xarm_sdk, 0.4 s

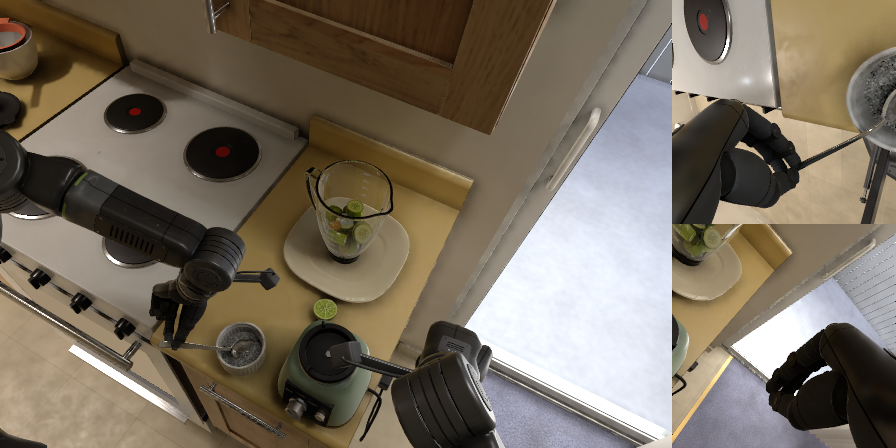R 400 -301 268, 0 -12 -99, 100 7 0, 0, tips 15 42 124, 23 50 126, 6 50 125, -10 42 60, -21 40 55. L 316 95 99, -68 -4 -73, -48 -73 49, 0, tips 15 -40 124, 23 -52 124, 5 -52 125, -10 -43 56, -22 -42 51. Camera 130 -246 883, 55 23 -80, 46 -88 7
right.set_servo_cartesian([400.1, -300.6, 267.5, -179.8, 7.0, 93.8])
right.set_gripper_position(0)
right.move_thumb(15.5, 41.5, 123.8)
right.move_index(23.4, 50.5, 125.5)
right.move_middle(6.3, 49.8, 124.7)
right.move_ring(-10.0, 41.8, 60.3)
right.move_little(-21.2, 40.3, 54.7)
left.set_servo_cartesian([316.2, 94.8, 98.7, 146.2, 28.8, -51.1])
left.set_gripper_position(0)
left.move_thumb(15.0, -40.3, 123.9)
left.move_index(23.3, -52.0, 124.5)
left.move_middle(5.2, -52.5, 125.3)
left.move_ring(-10.0, -43.4, 55.7)
left.move_little(-22.0, -41.9, 50.6)

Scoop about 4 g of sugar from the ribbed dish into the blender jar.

right.set_servo_cartesian([400.0, -300.9, 267.6, -179.8, 7.0, 93.8])
right.move_thumb(16.4, 45.3, 122.6)
right.move_index(23.3, 48.7, 125.2)
right.move_middle(6.1, 48.0, 123.8)
right.move_ring(-10.1, 41.8, 60.2)
right.move_little(-21.6, 40.1, 54.1)
left.set_servo_cartesian([309.4, 90.0, 90.2, 136.8, 25.1, -54.7])
left.move_thumb(17.5, -56.3, 117.8)
left.move_index(21.3, -44.9, 121.5)
left.move_middle(5.2, -45.5, 121.3)
left.move_ring(-10.1, -43.6, 55.6)
left.move_little(-21.6, -41.9, 50.5)
